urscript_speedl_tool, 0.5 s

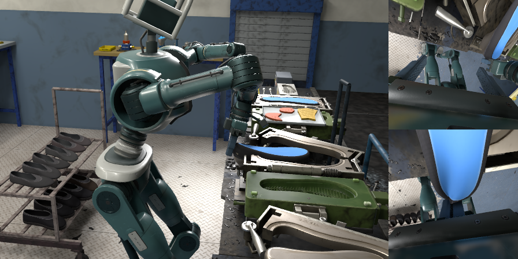R 134 578 1306, -25 96 -15, 2 -15 -99, 3. L 172 471 1545, 0 91 -42, 2 -42 -91, 110. Base. Camera 743, 1 36 93, 100 -2 0

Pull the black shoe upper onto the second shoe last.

speedl(in_tool([0.008, -0.025, 0.017, 0.23, 0.22, 0.13]), a=5) # right
rq_move(255) # right
speedl(in_tool([0.000, 0.000, 0.000, 0.00, 0.00, 0.00]), a=5) # left
rq_move(0) # left
set_base([0.000, -0.001, -0.002])
